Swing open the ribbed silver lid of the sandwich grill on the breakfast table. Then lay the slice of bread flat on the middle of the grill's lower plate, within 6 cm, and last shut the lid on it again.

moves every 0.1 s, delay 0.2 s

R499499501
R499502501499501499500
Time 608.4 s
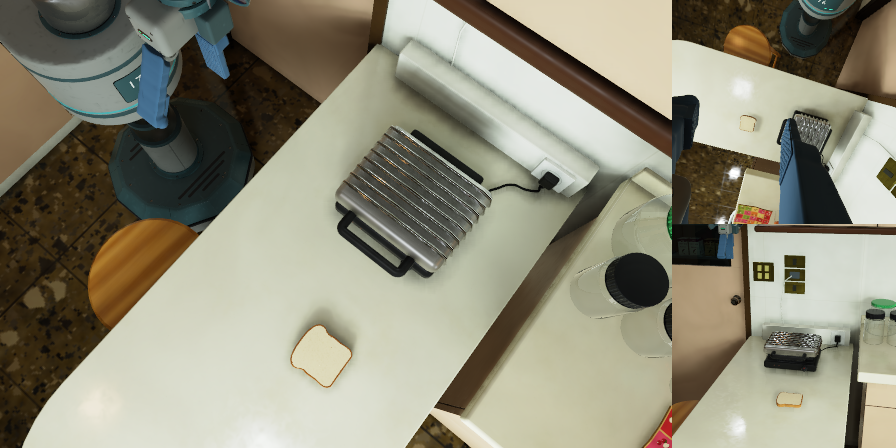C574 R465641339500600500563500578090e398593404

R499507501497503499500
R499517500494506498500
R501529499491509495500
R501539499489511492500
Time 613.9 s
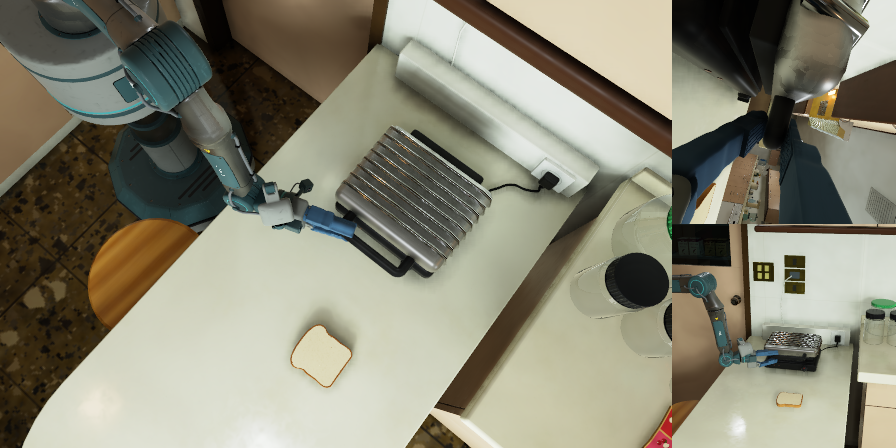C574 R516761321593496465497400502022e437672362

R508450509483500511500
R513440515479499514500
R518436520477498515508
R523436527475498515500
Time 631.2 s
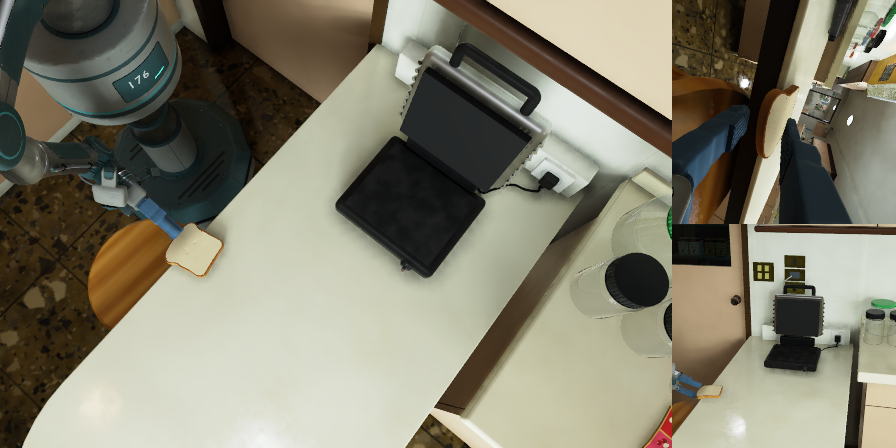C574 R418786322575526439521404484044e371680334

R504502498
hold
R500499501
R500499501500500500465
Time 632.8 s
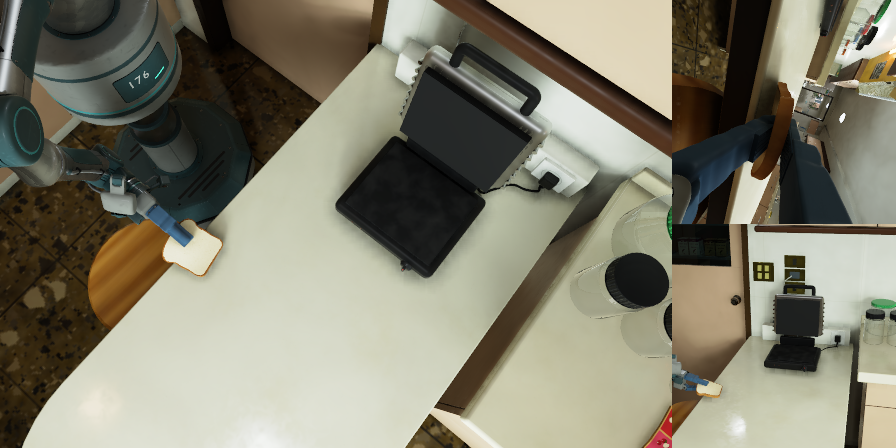C574 R423777318576522439517403486008e376671335

R529460503
R531469504
R524479504499500499500
R515487504
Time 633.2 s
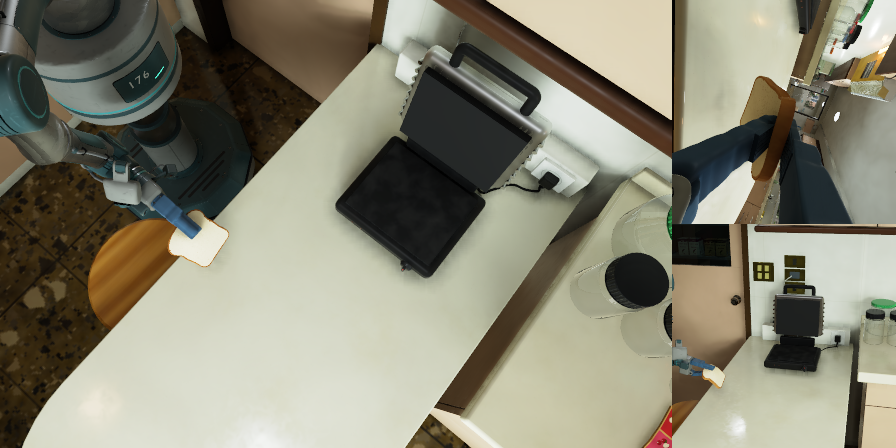C574 R435760318576520438516402487007e389655341

R506493502
R502497501499500499500
hold
hold
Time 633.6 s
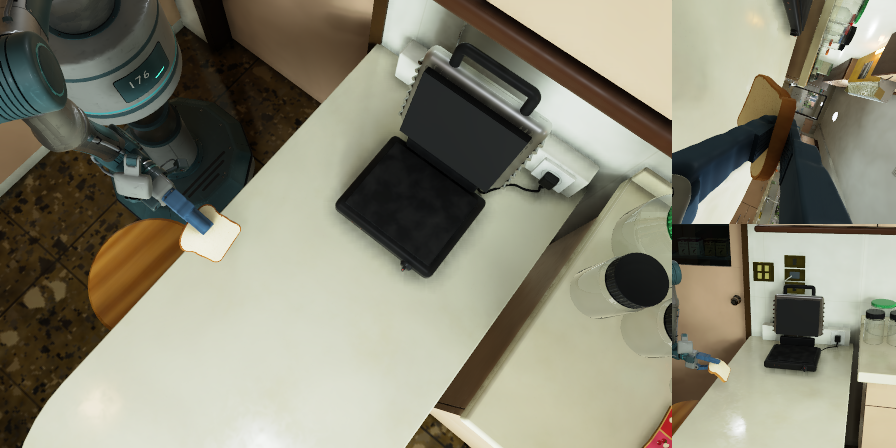C574 R439757319576519438515402488007e394652343

hold
hold
hold
R506497502
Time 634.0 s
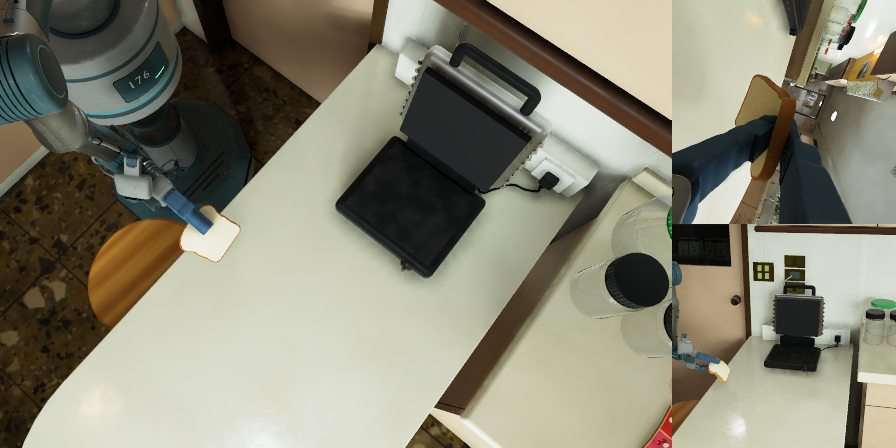C574 R439757319576519438515402488007e394653343

R516496503500499500500
R531494505500497500500
R544492505500497500500
R556490506500496500500
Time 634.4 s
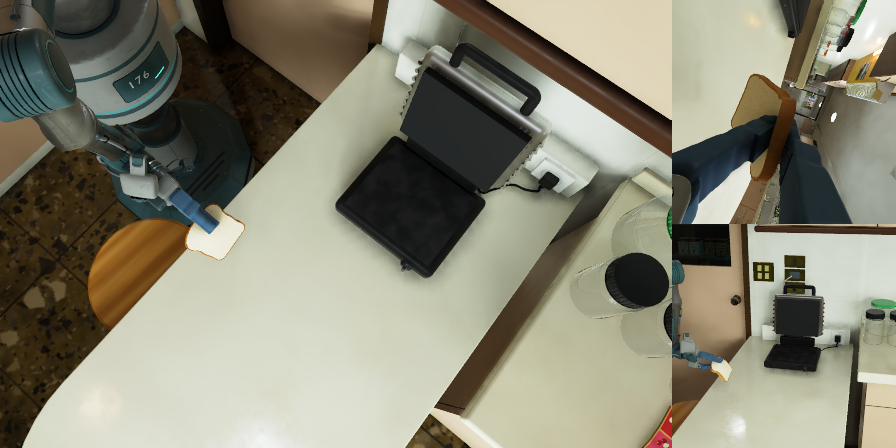C574 R446756320578519440515402489007e400651345

R563489507500495500500
R566489507500495501500
R566488507500495501500
R566488508500495500500
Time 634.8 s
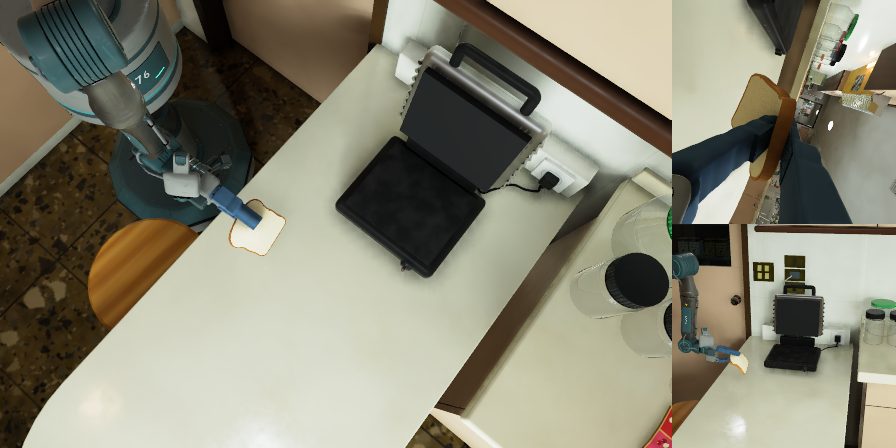C574 R473752322581519445516402490007e419646357

R566488507500495500500
R566490508499495500500
R566491510499496500500
R565493513499496499500
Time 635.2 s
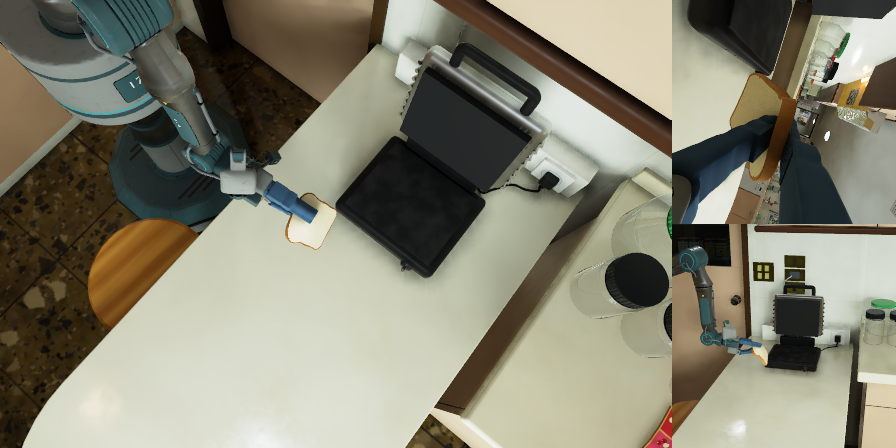C574 R502748325585518451516402491007e433644370

R564495515499497498500
R563498518499498497500
R562501522498499497500
R558505523498499497500
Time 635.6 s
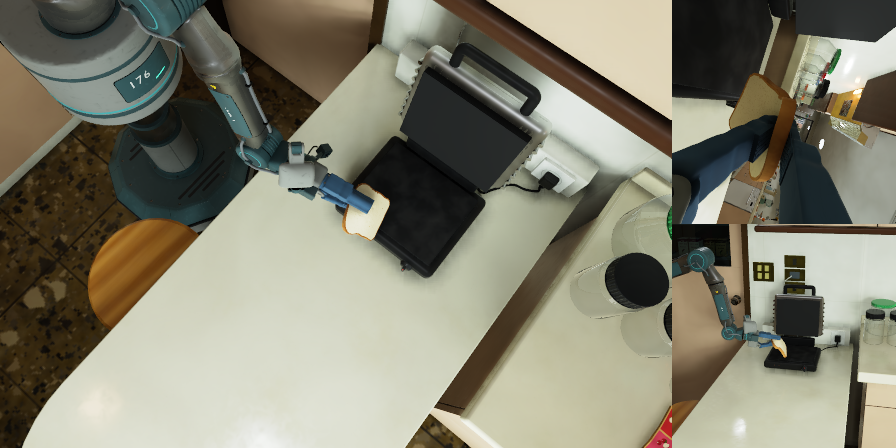C574 R530746331588515455513401493007e444649380

R551510522
R534520516501500503500
R515529510504500509500
R498534506507500515500
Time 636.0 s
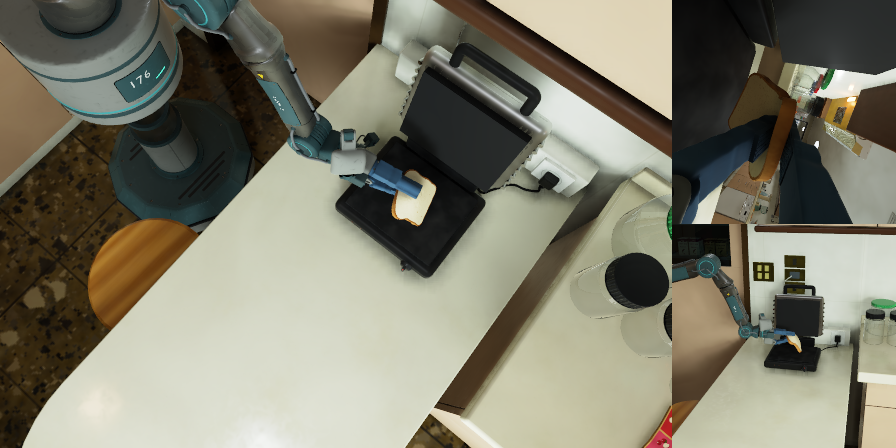C574 R553751340589514456512401494007e454659390

R488534505510500519500
R486530505511500520500
R488523504510500521500
R491516503510500521500
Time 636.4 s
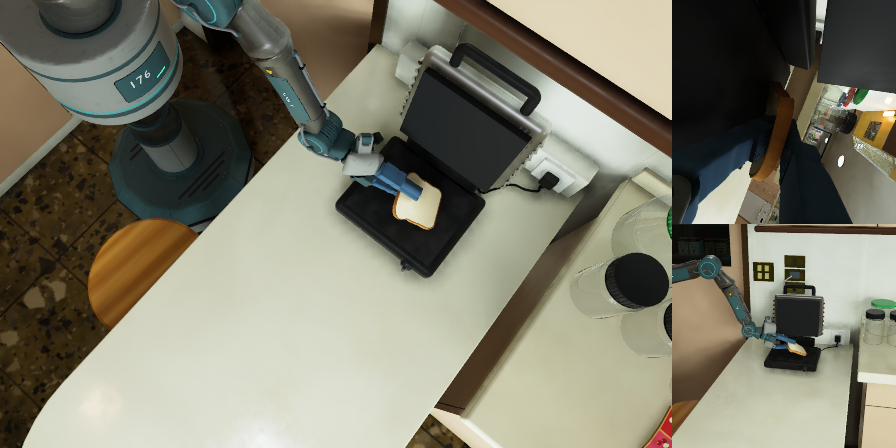C574 R551766343582540459536409482007e454658391

R493510503510500520500
R494506502510501519500
R497503501509501518506
R498500500509500517500
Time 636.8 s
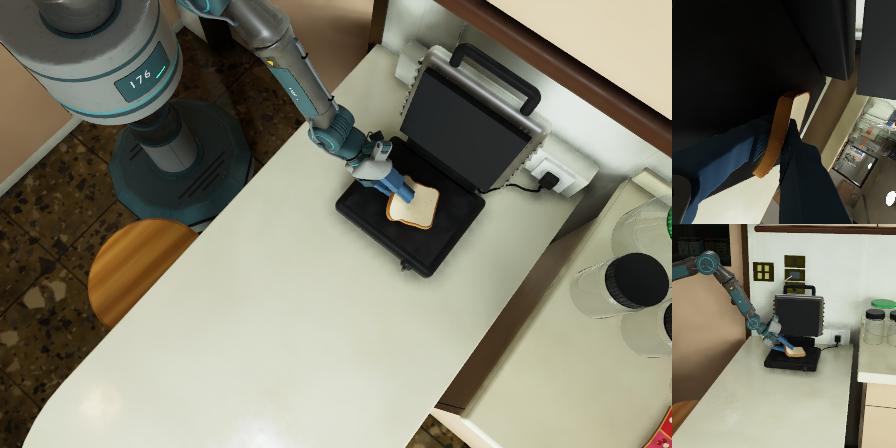C574 R548772344566568467561426470007e453653392

R498500500509500517513
R498500500508500516500
R498500500508500516506
R499501500508500515500
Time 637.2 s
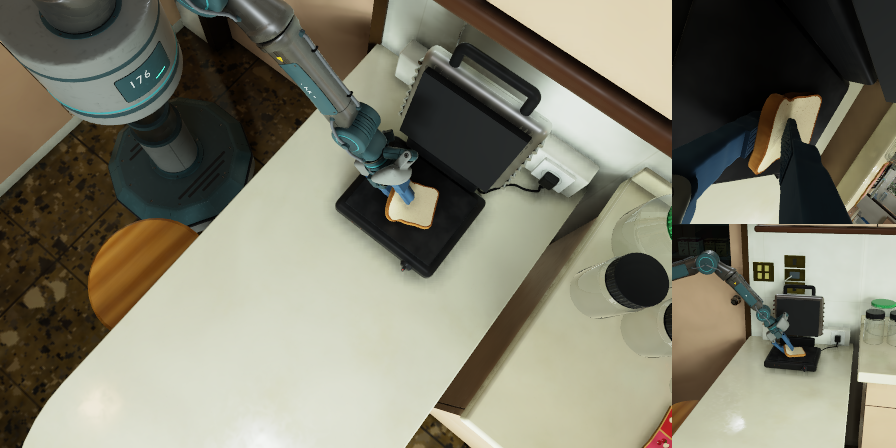C574 R548773344546585476576448462020e454655391

R499502500507500515503
R498503500506500513500
R498502501506500511500
R498501500504500508500
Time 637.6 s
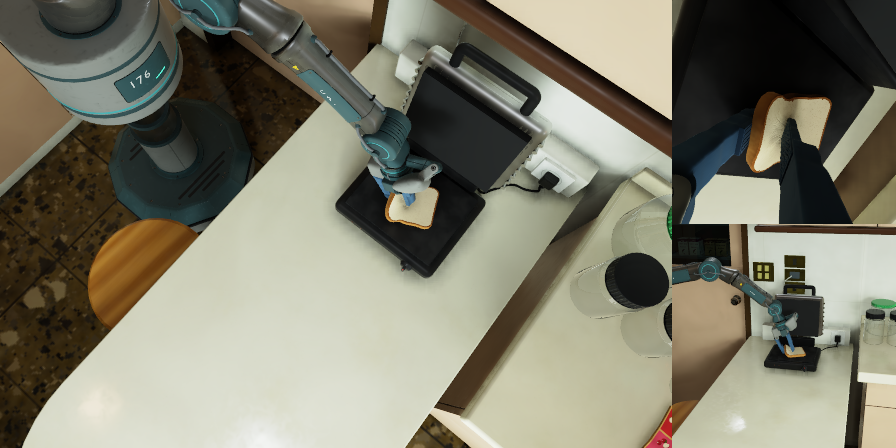C574 R548774344527595486585470458030e456665390

R498501500502500505540
hold
hold
hold
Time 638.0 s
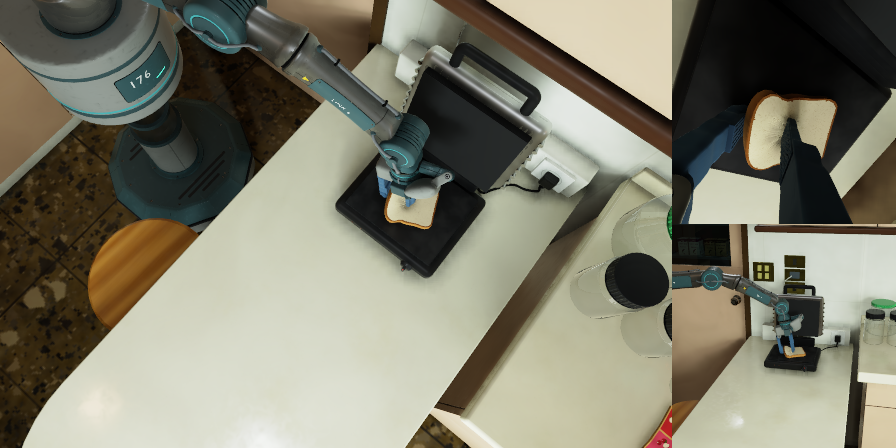C574 R548774344518598490588479456069e457674390

hold
hold
R497494501500498499500
R495487501500496498500
R492474503499491497500
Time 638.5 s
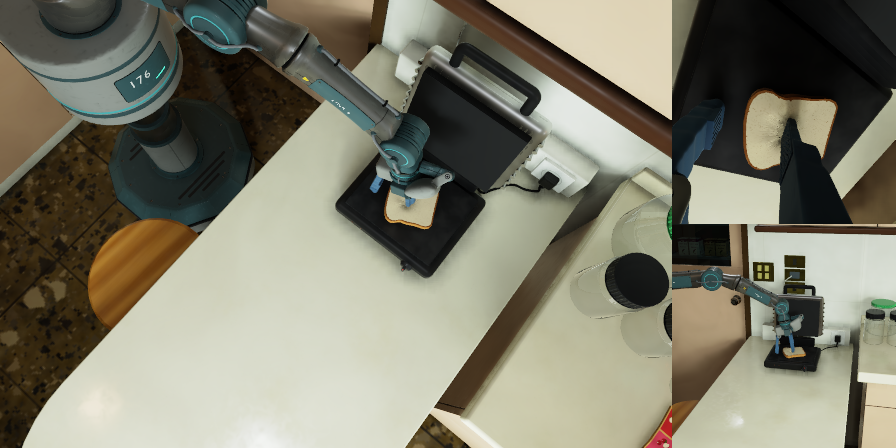C574 R548774344518598490588479457070e457673390

R488462506497486495500
R485449511494481492500
R483442516491478491500
R484440520489478490500
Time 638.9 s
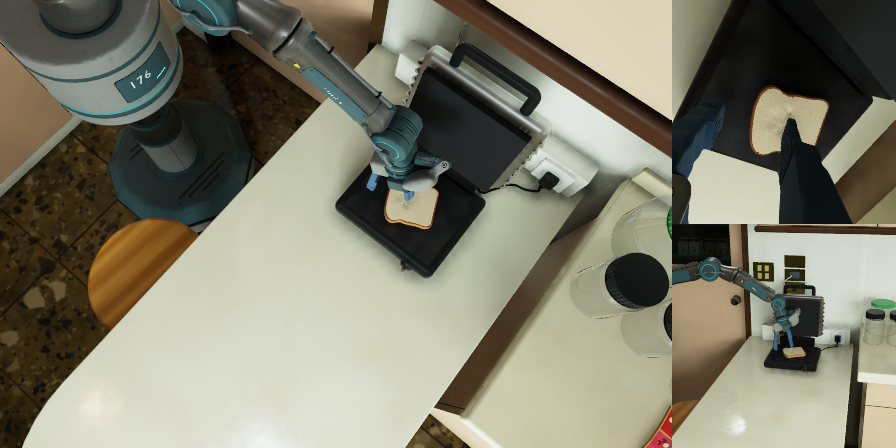C574 R544762346526596490592472472070e451650391

R485444523488479491500
R487447524486479491500
R490449526484480491500
R492451528483481491500
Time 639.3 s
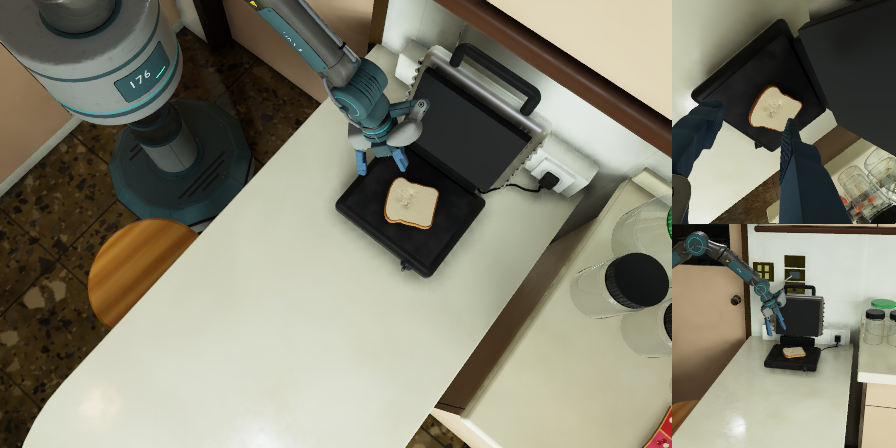C574 R538738355544588485590457509070e438622400

R494453529482482492482
R497456530481483493500
R501458532480484492500
R505461534480484492500
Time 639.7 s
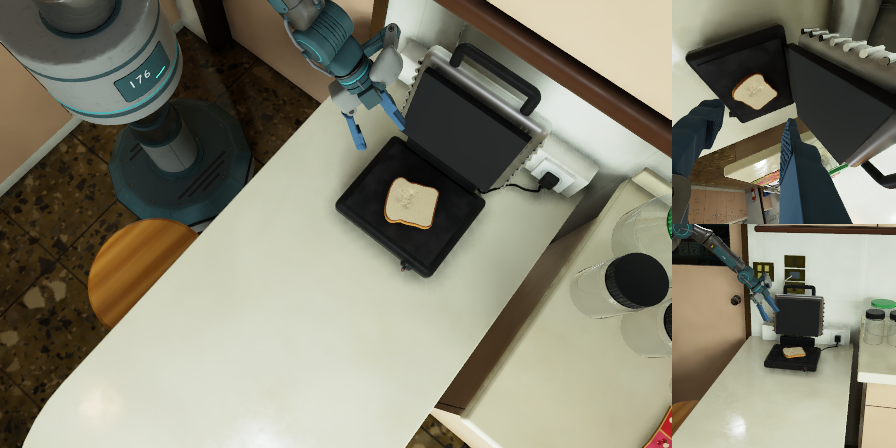C574 R535717367561576477576453545058e427606411

R508464536479485493500
R513468538478485493500
R518473539478486493500
R524479538478487494500
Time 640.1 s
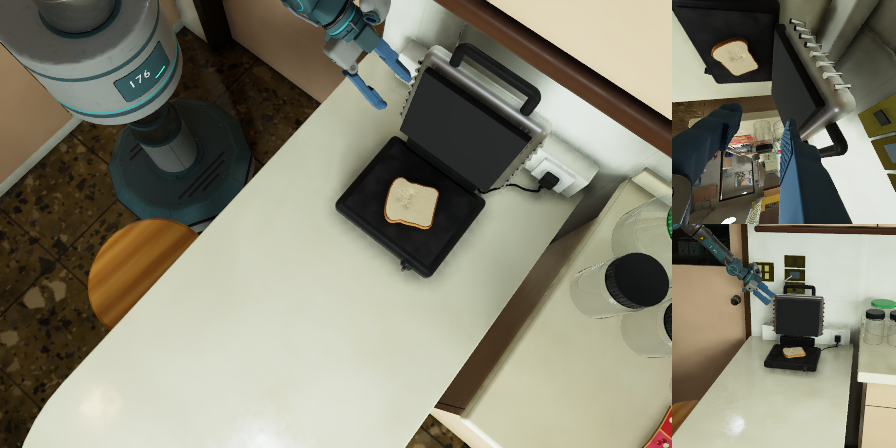C574 R538701382574560471557465574052e420600421

R528484537477488494500
R529491532478490495500
R525496526482493496500
R518498517487495497500
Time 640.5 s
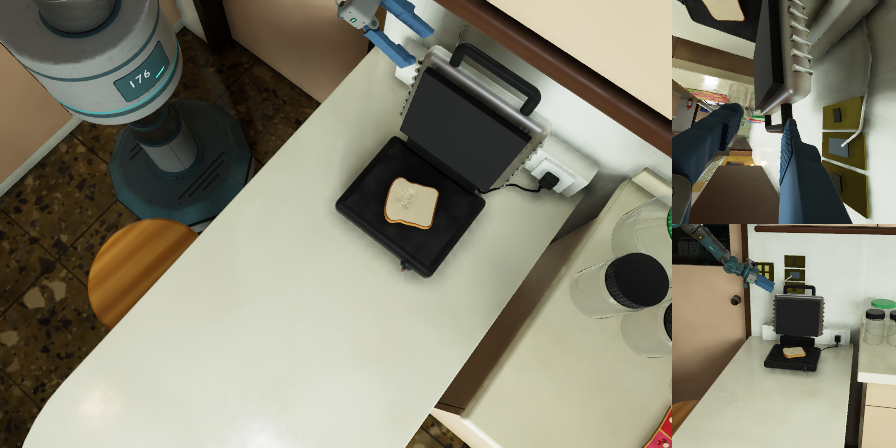C574 R549694398585543469539489591052e426602428

R510498510492497498500
R504498504
R500498501499500499500
hold
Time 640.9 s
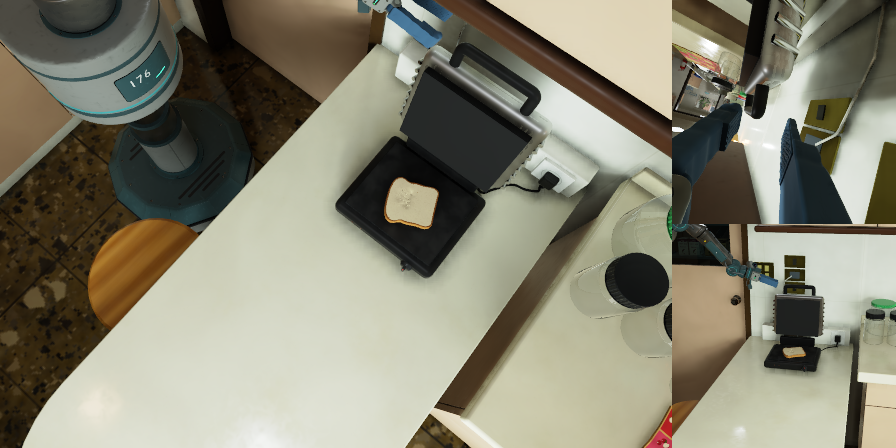C574 R556693405588535467534504594052e430606431

R498499500
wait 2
R498498499
R497498499
R497498499
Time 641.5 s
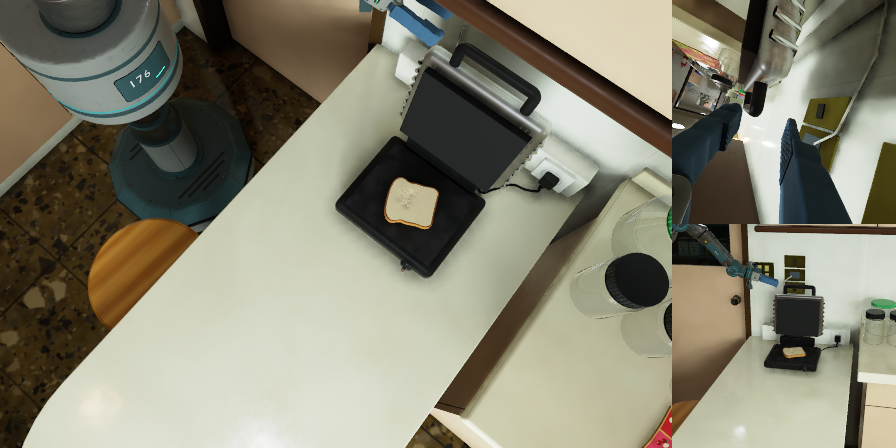C574 R556693405588534467534505594052e431606431

hold
hold
R503500496
R509502492
R517506485
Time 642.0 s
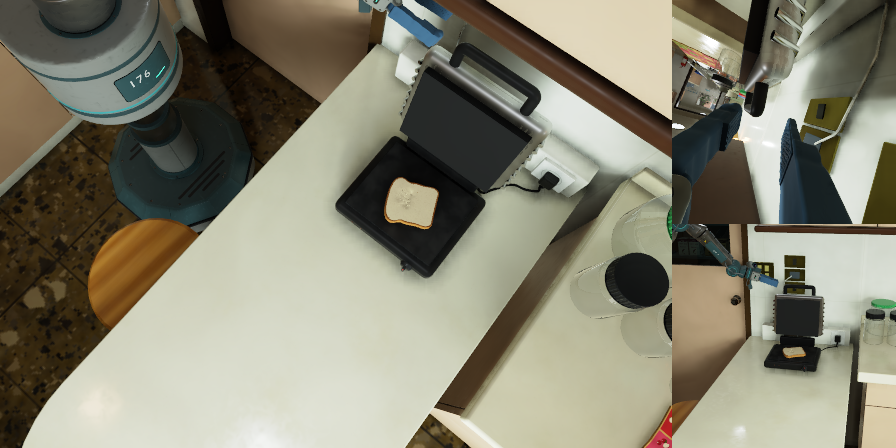C574 R556693405588534467534505594052e431606431

R524508480
R525509476
R522508476
R513505480
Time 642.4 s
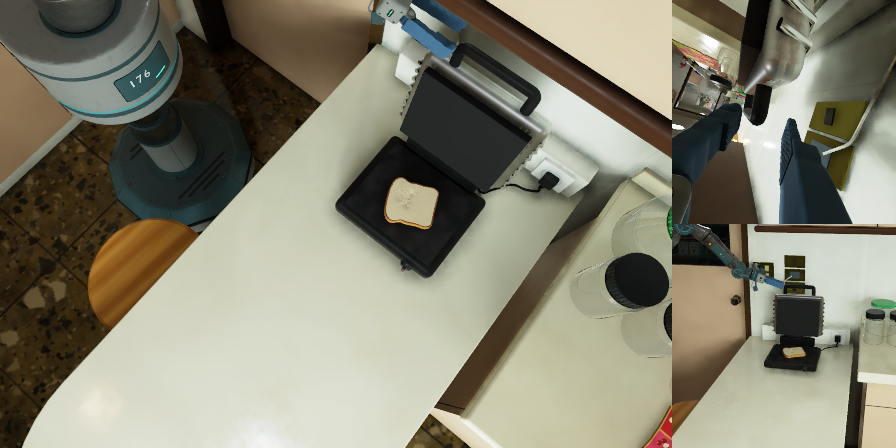C574 R565697398588534467534505594052e438613426

R505502485500500500472
R500498492
hold
hold
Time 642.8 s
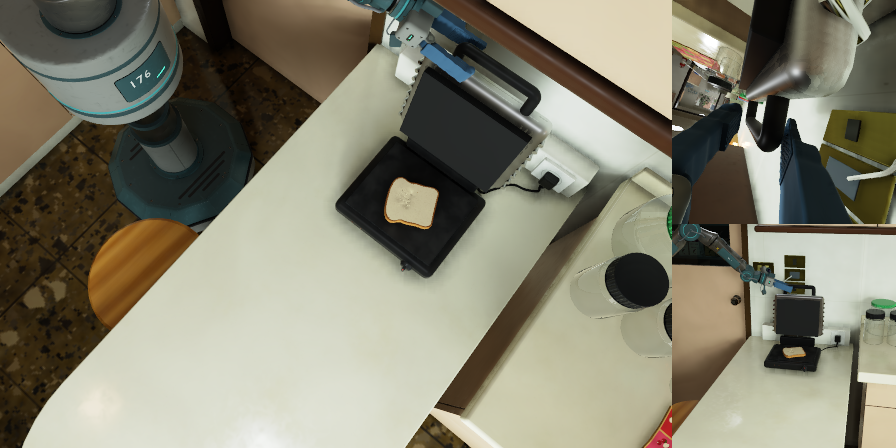C574 R571699390588534467534505594051e441617423

hold
R499499500500498500500
R499499500500497500492
R497498498501497499500
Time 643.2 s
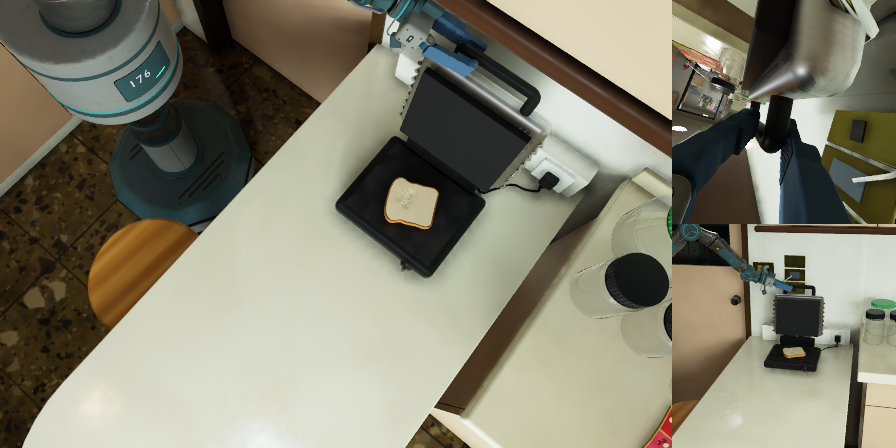C574 R571699389587534465536504593031e442617423

R495497495502496498500
R489495488505496496500
R484494481508497494500
R476494472511498491500
